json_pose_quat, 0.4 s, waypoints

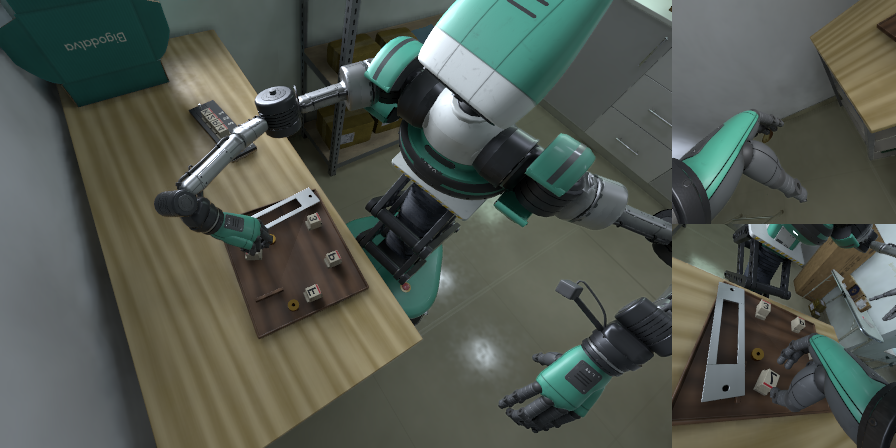R 565 -185 80, 0 1 -100, -76 65 0, 37, tips 15 21 124, 24 73 126, 7 73 125, -10 40 66, -22 39 59. L 383 416 176, 0 -1 -100, -100 1 0, 96, tips 15 12 123, 21 -106 124, 4 -106 125, -13 -107 122, -28 -104 102. Base. Camera 697 163 786, -40 -30 -86, -72 69 9
{"right": {"position": [0.565, -0.185, 0.080], "rotation": [0.002, -0.421, 0.907, 0.003], "gripper": 0.037, "thumb": [0.015, 0.021, 0.124], "index": [0.024, 0.073, 0.126], "middle": [0.007, 0.073, 0.125], "ring": [-0.010, 0.040, 0.066], "little": [-0.022, 0.039, 0.059]}, "left": {"position": [0.383, 0.416, 0.176], "rotation": [0.002, 0.704, -0.710, 0.002], "gripper": 0.096, "thumb": [0.015, 0.012, 0.123], "index": [0.021, -0.106, 0.124], "middle": [0.004, -0.106, 0.125], "ring": [-0.013, -0.107, 0.122], "little": [-0.028, -0.104, 0.102]}, "base": [0.000, 0.000, 0.000]}

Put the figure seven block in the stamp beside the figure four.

{"right": {"position": [0.565, -0.185, 0.056], "rotation": [0.002, -0.420, 0.907, 0.003], "index": [0.024, 0.072, 0.125], "little": [-0.021, 0.039, 0.058]}, "left": {"position": [0.383, 0.416, 0.175]}}
